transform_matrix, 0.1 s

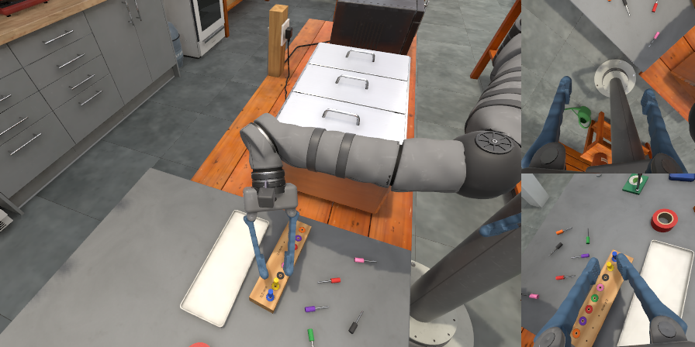R 664 -244 88, 31 62 -72, 90 -44 0, 30. L 416 0 236, 0 0 -100, -38 -93 0, 124. Camera 804 -82 607, -36 -56 -75, -84 54 0
right matrix: 0.313 0.899 0.306 0.664 0.647 -0.438 0.624 -0.244 0.695 0.002 -0.719 0.088; gripper: 0.030
left matrix: 0.925 -0.379 -0.001 0.416 -0.379 -0.925 -0.001 0.000 0.000 0.001 -1.000 0.236; gripper: 0.124

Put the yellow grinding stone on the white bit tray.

right matrix: 0.312 0.898 0.309 0.666 0.648 -0.439 0.623 -0.240 0.695 0.006 -0.719 0.067
left matrix: 0.925 -0.379 -0.001 0.416 -0.379 -0.925 -0.001 0.000 0.000 0.001 -1.000 0.237
